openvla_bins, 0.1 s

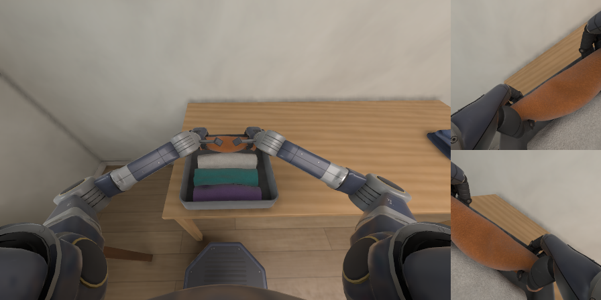R 103 -30 703, -10 45 89, -5 -90 44, 25, tips 15 28 125, 21 67 126, 4 68 126, -13 63 122, -28 64 109. L -91 -28 701, 9 45 89, -2 89 -45, 20, tips 16 -30 125, 21 -65 126, 4 -65 126, -12 -59 122, -28 -61 109. Base. Head 0 52. Camera 1425, 0 -62 -79

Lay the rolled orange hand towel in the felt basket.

128 129 130 128 128 128 60 128 128 128 128 128 128 128 128 128 128 128 128 128 128 128 128 130 130 128 128 128 47 128 128 128 128 128 128 128 128 128 128 128 128 128 128 128 128 128 128 128 128
